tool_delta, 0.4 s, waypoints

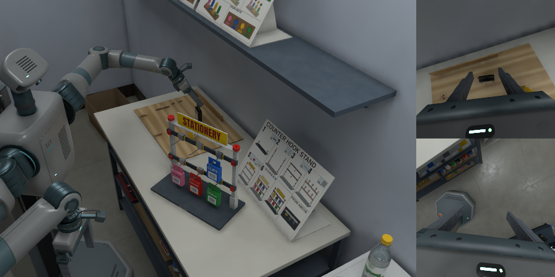R -362 985 724, 0 100 0, -12 0 -99, 128. L -54 1109 1817, 55 82 17, 31 -1 -95, 74. Base. Camera 1999, 0 60 80, 100 0 0

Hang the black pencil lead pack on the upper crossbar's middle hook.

R500500500500500500500 L459499557 B500500500
